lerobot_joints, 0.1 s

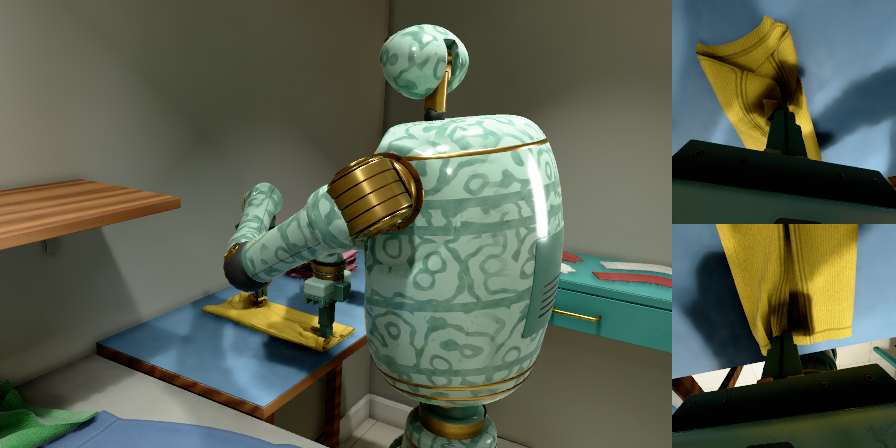R joints 80 7 -103 118 99 -104 -33, 277 22 32, 1 0 -100, 0 -100 0, 2. L joints 63 -3 -59 74 93 -133 -103, 493 -37 53, 0 0 -100, -54 -84 0, 2. Torso joints 298. Base. Camera -346 1035 566, 50 -83 -25, -85 -52 4
{"right_j1.pos": 80.2, "right_j2.pos": 6.9, "right_j3.pos": -102.8, "right_j4.pos": 118.5, "right_j5.pos": 98.8, "right_j6.pos": -104.1, "right_j7.pos": -33.0, "right_grip.pos": 2, "left_j1.pos": 62.9, "left_j2.pos": -3.2, "left_j3.pos": -59.4, "left_j4.pos": 73.6, "left_j5.pos": 93.4, "left_j6.pos": -132.6, "left_j7.pos": -103.4, "left_grip.pos": 2, "t1.pos": 298.3, "forward.pos": 0.0, "left.pos": 0.0, "turn_left.pos": 0.0}

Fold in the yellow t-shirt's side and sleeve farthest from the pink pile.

{"right_j1.pos": 80.9, "right_j2.pos": 5.6, "right_j3.pos": -102.4, "right_j4.pos": 117.6, "right_j5.pos": 100.0, "right_j6.pos": -104.3, "right_j7.pos": -32.7, "right_grip.pos": 4, "left_j1.pos": 64.0, "left_j2.pos": -1.5, "left_j3.pos": -59.1, "left_j4.pos": 75.5, "left_j5.pos": 96.6, "left_j6.pos": -134.5, "left_j7.pos": -100.4, "left_grip.pos": 0, "t1.pos": 298.2, "forward.pos": 0.0, "left.pos": 0.0, "turn_left.pos": 0.0}
